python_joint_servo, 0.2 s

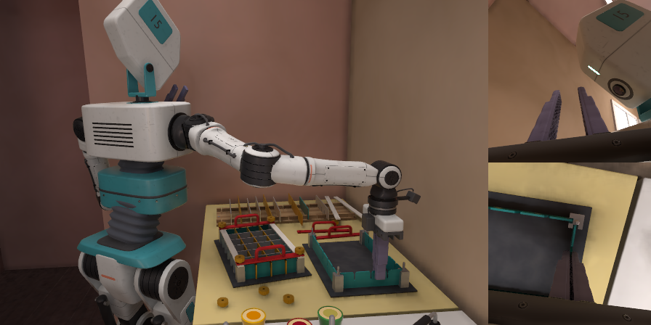R joints 105 124 -107 71 -97 83 6, 74 -754 865, 0 0 -100, -84 -55 0, 2. L joints 14 11 -31 139 -49 32 -52, 233 -27 1330, -14 -65 74, -92 36 14, 30. Torso joints 382. Base. Camera -838 -883 1347, 85 48 -21, 48 -87 -3
right.servo_j([1.838, 2.158, -1.866, 1.242, -1.689, 1.454, 0.101])
right.gripper.move(0.002)
left.servo_j([0.236, 0.197, -0.547, 2.427, -0.847, 0.565, -0.908])
left.gripper.move(0.030)
torso.move(0.382)
base.move(0.000, 0.000, 0.000)

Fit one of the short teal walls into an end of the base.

right.servo_j([1.842, 2.157, -1.878, 1.236, -1.684, 1.445, 0.096])
right.gripper.move(0.000)
